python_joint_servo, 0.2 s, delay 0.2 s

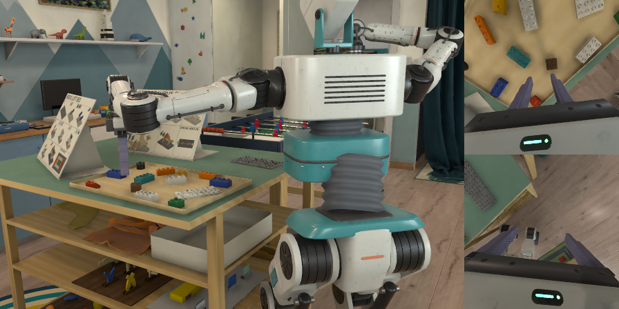R joints 126 52 -99 114 -62 99 -116, 369 -218 232, 0 0 -100, -2 -100 0, 128. L joints 114 112 -104 103 -97 101 -94, 255 598 66, 0 0 -100, -100 -6 0, 48. Torso joints 250. Base. Camera -1087 533 394, 96 -20 -22, -21 -98 -2
right.servo_j([2.207, 0.906, -1.729, 1.994, -1.075, 1.723, -2.024])
right.gripper.move(0.128)
left.servo_j([1.998, 1.946, -1.812, 1.802, -1.689, 1.757, -1.644])
left.gripper.move(0.048)
torso.move(0.250)
base.move(0.000, 0.000, 0.000)

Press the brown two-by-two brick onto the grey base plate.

right.servo_j([2.208, 0.906, -1.728, 1.993, -1.074, 1.724, -2.024])
left.servo_j([1.911, 2.067, -1.768, 1.985, -1.678, 1.726, -1.583])
